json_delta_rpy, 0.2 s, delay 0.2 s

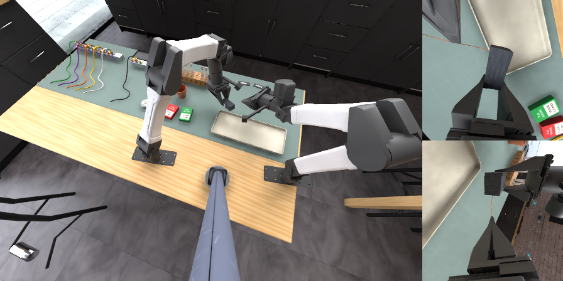R 368 -74 84, 66 58 -48, 18 50 85, 0. L 368 17 66, -18 -19 -97, -70 71 -1, 30. Camera -101 9 622, 41 6 -91, 16 -99 0

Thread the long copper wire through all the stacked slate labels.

{"right": {"position": {"x": -1.6, "y": 2.2, "z": 0.1}, "rotation": {"roll": 0.1, "pitch": 0.1, "yaw": 0.4}}, "left": {"grip": 0.35}}
